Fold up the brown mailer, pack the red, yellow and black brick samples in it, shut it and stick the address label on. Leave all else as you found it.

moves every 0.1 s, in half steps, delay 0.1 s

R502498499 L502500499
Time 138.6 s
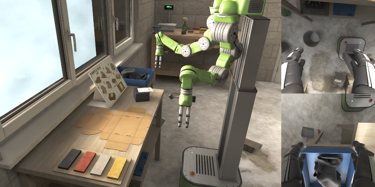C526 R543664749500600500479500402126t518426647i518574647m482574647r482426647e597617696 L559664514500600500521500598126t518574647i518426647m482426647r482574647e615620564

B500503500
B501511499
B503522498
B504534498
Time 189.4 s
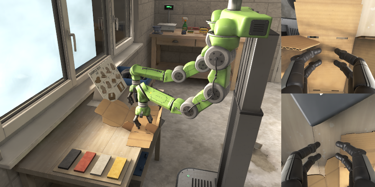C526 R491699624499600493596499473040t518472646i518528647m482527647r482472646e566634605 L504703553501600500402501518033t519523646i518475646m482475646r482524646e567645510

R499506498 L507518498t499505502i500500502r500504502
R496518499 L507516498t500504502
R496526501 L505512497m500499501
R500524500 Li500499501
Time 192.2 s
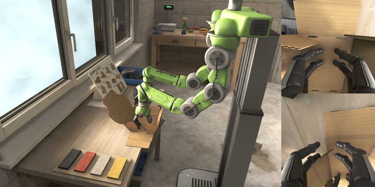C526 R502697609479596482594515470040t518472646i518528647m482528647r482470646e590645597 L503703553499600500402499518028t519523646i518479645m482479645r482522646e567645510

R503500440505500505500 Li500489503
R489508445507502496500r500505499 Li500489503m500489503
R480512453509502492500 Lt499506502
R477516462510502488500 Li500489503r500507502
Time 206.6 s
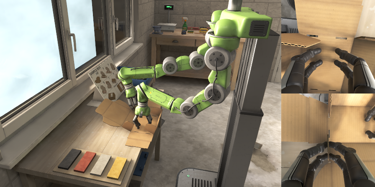C526 R493694598529595489479495402000t519495645i518507646m482507646r482495646e548616598 L503703553501600500402501519035t519525646i518474647m482478646r482525646e567645510

R523496494510502536500
R525498493511502541500 Lm500497500
R527500491513502543500
R527502491513502543500 L511526497
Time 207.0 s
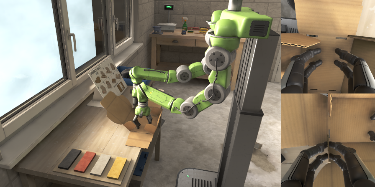C526 R497693597501600497479497402000t519495645i518507646m482507645r482495646e570629594 L503703553500600500402500518035t519525646i518474646m482476646r482525646e567645510

R527506491513502543500 L511522497i500505501m500499501
R527508491513502543500 L509504496499502498500
R527510493513502543500e568522495 L509470496499504498500e500502500
R527512493513502543500 L505434497501506498500
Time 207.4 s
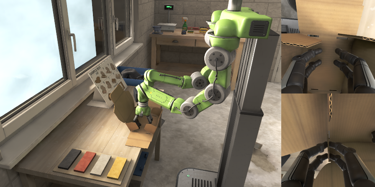C526 R501693596474596505478499403000t519495645i518507646m482507645r482495646e594640591 L504702553501600500402501519032t519525646i518477647m482474647r482524647e567645510

R529516492513502548500 L501410498500506500500i500498499r500503500
R529516492513500543500 L499414496500500500500i500497499r500505500
R523514494509500534500 L500432492500482500500r500505500
R514512496506500523500 L498454485500462500500i500498500r500503500
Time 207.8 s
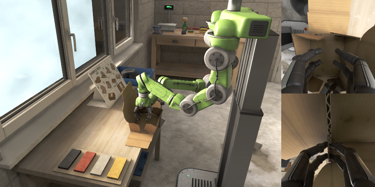C526 R505695595443581514476500403000t519495645i518507646m482507645r482495646e616644591 L504685552500600501402500520032t519525646i518477646m482474647r482523647e566642510

L497478480502442501500
Rt500530479m500458465 L496492478504428501500
L498496477504424501500
L499496475501424502500
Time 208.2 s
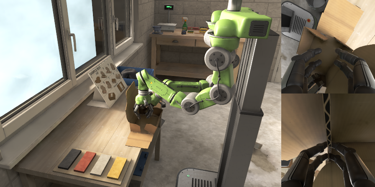C526 R506695595438577515476500403000t519495645i518507646m482507645r482495646e621644591 L503681548499600502403500475034t519525646i518476646m482474647r482525647e567638508

L498496477501424502500
L498496477503424503500
Re500498500 L498496477503424503500e512502489
L498498477503424503500
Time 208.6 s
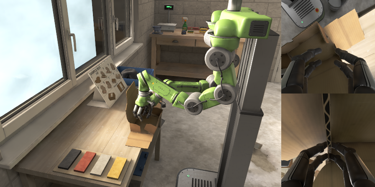C526 R506695595438577515476500403000t519495645i518507646m482507645r482495646e622644591 L503680543496600503431499427034t519525646i518476646m482474647r482525647e570637505

L498498477504424501500
L500496479502434501500
L501498488500464500500
L501498496499490502500
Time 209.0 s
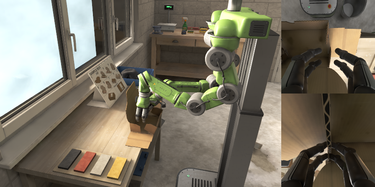C526 R506695595438577515476500403000t519495645i518507646m482507645r482495646e622644591 L502679539494600502471500404034t519525646i518476646m482474647r482525647e572636503

L500500500
hold
L502510501501500504500
L504532499504500514500
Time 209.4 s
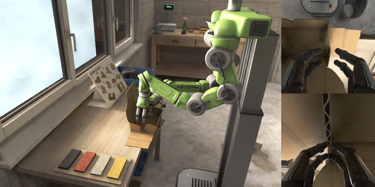C526 R506695595438577515476500403000t519495645i518507646m482507645r482495646e622644591 L502679539492600502476500403034t519525646i518476646m482474647r482525647e573636503

L505550497506500523500t500499500i500501500m500502499r500499500
L505554497504500522500t500494499i500509498m500510497r500490498
L503552497504500516500t500499500i500501500m500502500r500499500
L502548499t500493498i500510497m500510497r500490497
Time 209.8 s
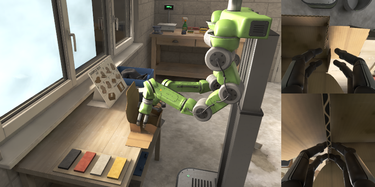C526 R506695595438577515476500403000t519495645i518507646m482507645r482495646e622644591 L502689539480598505476500403027t519522646i518480646m482479645r482520646e580642499

L502538499t500501501i500497501m500497501r500503501
L502520501
Lt500503501
hold
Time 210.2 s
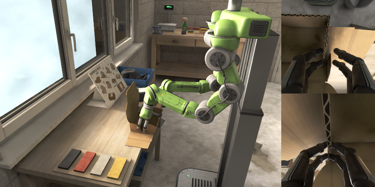C526 R506695595438577515476500403000t519495645i518507646m482507645r482495646e622644591 L502696539478597506476500403027t519522647i518479646m482479646r482521646e583645498

Lt500495500i500504500m500504500r500495500
hold
Lt500495500i500505500r500495500
Lt500495500i500504500m500504500r500495500
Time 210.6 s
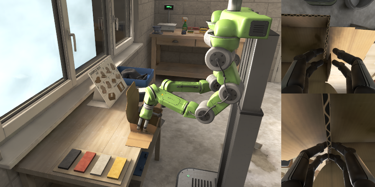C526 R506695595438577515476500403000t519495645i518507646m482507645r482495646e622644591 L502696539478597506476500403021t519518647i518481646m482481646r482518647e583645498

Lt500495500i500504500m500504500r500495500
Lt500495500i500504500m500504500r500495500
Lt500495500i500504500m500504500r500495500
Lt500495500i500504500m500504500r500495500
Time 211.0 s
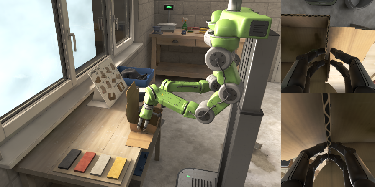C526 R506695595438577515476500403000t519495645i518507646m482507645r482495646e622644591 L502696539478597506476500403011t519512647i518486646m482485646r482513647e583645498

Lt500495500i500505500m500504500r500494500
Lt500495500i500505500m500504500r500494500
Lt500496500i500505500m500504500r500495499
Lt500499500i500501500m500504501
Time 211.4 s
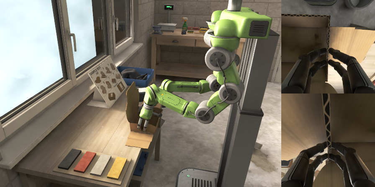C526 R506695595438577515476500403000t519495645i518507646m482507645r482495646e622644591 L502696539478597506476500403001t519507647i518490647m482489646r482507647e583645498

Lt500496498i500506497m500505498r500494497
Rt499530480m500458464r500543464 Lt500482490i500525486m500523487r500475486
Lt500471481i500539472m500537473r500461471
Lt500467476i500544465m500542466r500456463
Lt500469477r500457464
L500498500
hold
L501498498r500458465
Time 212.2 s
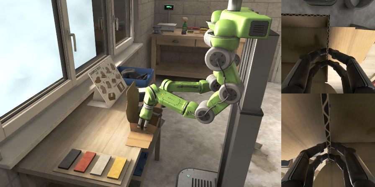C526 R506695595438577515476500403000t518495645i518507646m482506645r482495646e622644591 L502696539478597506476500403000t519504645i518492646m482492645r482504646e583645498

hold
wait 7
L502496499
L505496497
hold
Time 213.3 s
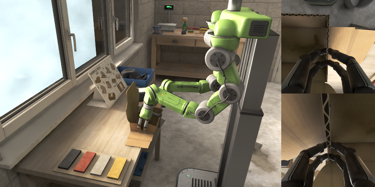C526 R506695595438577515476500403000t518495645i518507646m482506645r482495646e622644591 L502696538478597506476500403000t519504645i518492646m482492645r482504646e583645498

L502498499
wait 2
R502502501t500517491i500472484m500473484r500527484
Rt500502499i500497499m500497499r500503499
Rt500499500i500501500m500501500r500499500 Lt500470479m500542466
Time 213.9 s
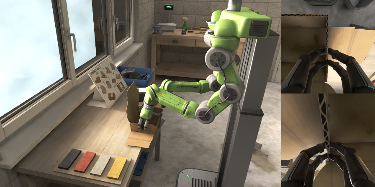C526 R506695595438577515476500403000t518495645i518507646m482507645r482494646e622644591 L503696538478597506476500403000t519504645i518492646m482492645r482504646e583645498

R502500501t500499500i500501500m500501500r500499500
Rt500499499i500501499m500501499r500499499
R502494501499500498500t500498499i500502499m500501499r500498499 L500500500501500504500
R508470502494500486500t500492500i500509500m500508500r500491500e482500497 L504508499505500524500e507500498
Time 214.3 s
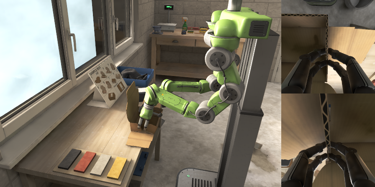C526 R506695595438577515476500403001t518492646i518509646m482509646r482492646e622644591 L503696538478597506476500403000t519504645i518492646m482492645r482504646e583645498

R512444501488498469500t500485500i500515500m500515500r500485500 L507516498512500547500
R514432502486498463500t500482501i500517501m500518501r500482501 L509518496516500561500
R515434506486494461500t500486501i500514501m500515501r500485501 L510522495514500560500
R518446526487476465500i500509500 L507520496510500545500
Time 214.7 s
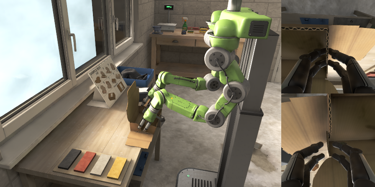C526 R509686595452587509477497403028t518478646i518522646m482522646r482479646e615642591 L502697538452587512477500403000t519503645i518492646m482492645r482504646e597647489

R524464548488454469500r500495500 L504514499507502527500
R531478567489440474500 L502510501504502514500
R539486576488432476500t500499500
R549490576488426478500
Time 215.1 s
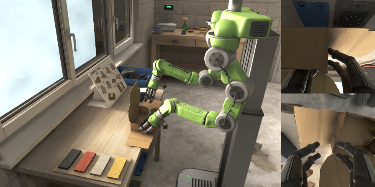C526 R514678603472596491504492400044t518470647i518530646m482530647r482470647e604637592 L502699538435574517476501403000t519504645i518492646m482492645r482504646e605647482

R554492572489426480500
R551496569491428487500
R543502568494428498500
R529510566494428513500
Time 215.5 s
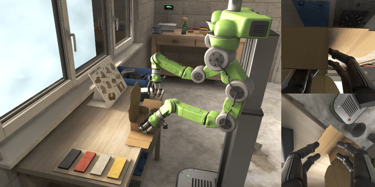C526 R525677618494596474552481417045t518469647i518531646m482530647r482469647e596631599 L502699538434574517476501403000t519504645i518492646m482492645r482504646e605647482

R514518566495430526500
R507524564494432534500
R502528559494436534500
R501540534498458522500
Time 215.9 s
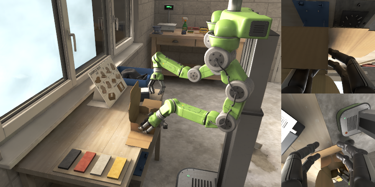C526 R529680632493594467589490455045t518469647i518531646m482530647r482469647e593634606 L502699538434574517476501403000t519504645i518492646m482492645r482504646e605647482

R498548506499482510500
R500536494501496502500
hold
hold
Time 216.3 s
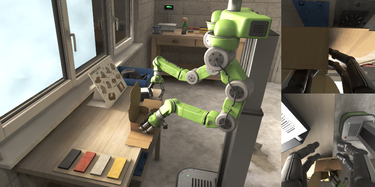C526 R529689636491593463596499473045t518469647i518531646m482530647r482469647e592639608 L502699538434574517476501403000t519504645i518492646m482492645r482504646e605647482

hold
R498534485
R494566469
R489558459
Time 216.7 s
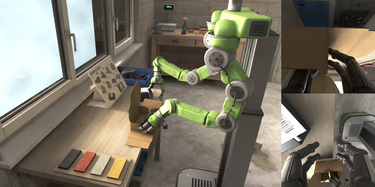C526 R529689635491593464596499473045t518469647i518531646m482530647r482469647e593641607 L502699538434573517476501403000t519504645i518492646m482492645r482504646e605647482

R485526456 L501506498
R487486459
R488454463
R486442461
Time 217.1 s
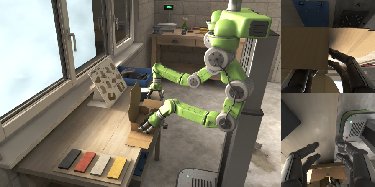C526 R526698626491593464596499473045t518469647i518531646m482531647r482469647e594644604 L502699538434574517476501403000t519504645i518492646m482492645r482504646e606647482

R485446456
R483450449499504498500
R484456448497512495500
R487468457495530488500
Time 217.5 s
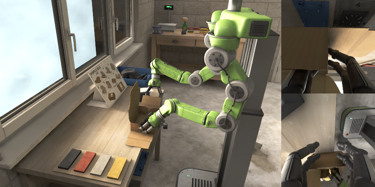C526 R523687617491593465596499472045t518469647i518531646m482531647r482469647e594640601 L502699538434573517476501403000t519504645i518492646m482492645r482504646e605647482

R493480473493548481500m500499500
R496490484492560477500
R496494491493566475500
R498498491491566473500
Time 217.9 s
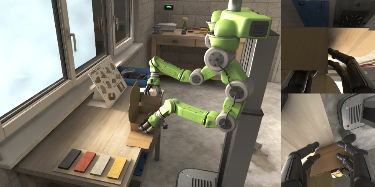C526 R521682610490593464582487444045t518469647i518531646m482530647r482469647e595637599 L502699538434574517476501403000t519504645i518492646m482492645r482504646e605647482

R499498489491566474500
R499498489491566474500
R497496489491566474500
R494496486489566474500m500501499
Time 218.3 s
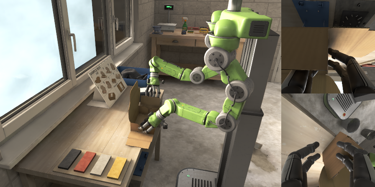C526 R520681608491592463542470414045t518469647i518531646m482530647r482469647e595633599 L502699538434574517476501403000t519504645i518492646m482492645r482504646e605647482

R490496483489564474500t500498500i500502500m500504499r500498500
R490498478490558476500
R489498474491550479500t500498500i500502500m500505500r500498500 Li500544464
R487500465493530488500
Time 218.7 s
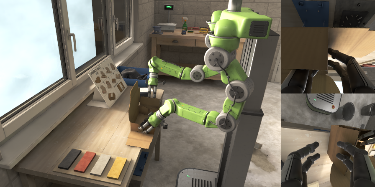C526 R519681606490591461498460408047t518469647i518531646m482531646r482469647e595630598 L502699538434573517476501403000t519504645i518492646m482492645r482504646e605647482

R488504455t500498500i500502500m500504501r500498500
R489510451
R490514454m500504501
R491522458500500500500
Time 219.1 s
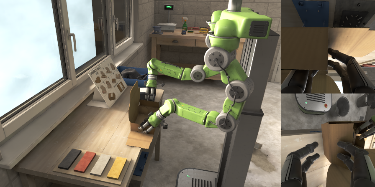C526 R516681596490591459478458412050t518466647i518532646m482532646r482467647e595630597 L502699538434573517476501403000t519504645i518492646m482492645r482504646e605647482

R492530462502500501500i500502501m500506501 Lt500471480
R495534474509500498500
R496532484513500498500m500505501
R498522493511500499500
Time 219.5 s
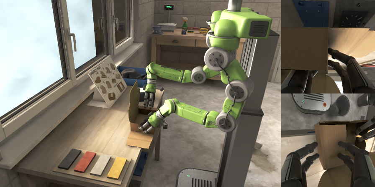C526 R514687589490592461478460411053t518466647i518534647m482535646r482466647e595632595 L502699538434574517476501403000t519504645i518492645m482492645r482504646e605647482

hold
Rm500500501
Rm500497500
Rt500503500i500497500r500502500
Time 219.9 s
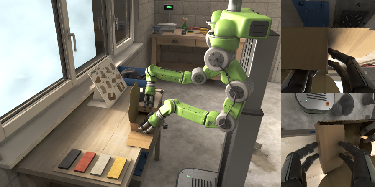C526 R514690588491593466478464409053t518466647i518535647m482538647r482466647e595633594 L502699538434574517476501403000t519504645i518492645m482492645r482504646e605647482

R502506501507500498500m500494499
R501512502511500497500t500505500i500495499r500505500
R501514502514500496500t500501500m500495500
R501514502516500496500i500494500m500495500r500505500
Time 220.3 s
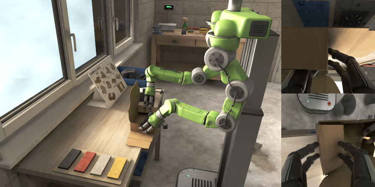C526 R514691589491594468477467408049t518468647i518533647m482536647r482468647e595633594 L502699538434574517476501403000t519504645i518492646m482492645r482504646e605647482

R502516501516500496500t500503499i500496499m500496499r500503499
R501516502516500496500t500507498i500491498m500491498r500507498
R503516503516500496500
R503516503514500496500t500506500i500491499m500492499r500507499
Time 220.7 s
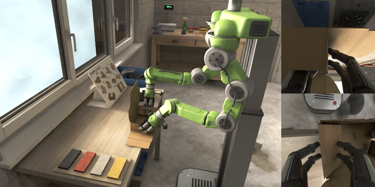C526 R514694589495598480477479405041t518472646i518529646m482532646r482473646e594634593 L502699538434573517476501403000t519504645i518492646m482492645r482504646e605647482

R503516505513500498500t500503500
R501518504513500498500
R501516502513500498500i500496499
R503516503514500496500t500504499i500494499m500494499r500505499
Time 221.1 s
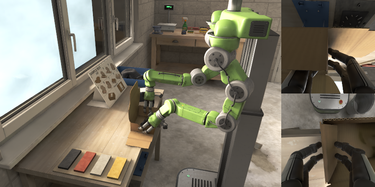C526 R514698590497599489476489404030t518477645i518523645m482525645r482479645e593635592 L502699538434573517476501403000t519504645i518492646m482492645r482504646e605647482

R503516505514500496500
R501512502509500498500t500504500
Rt500504500i500494499m500495499r500504499
R501502502t500504500i500492499m500494499r500505499
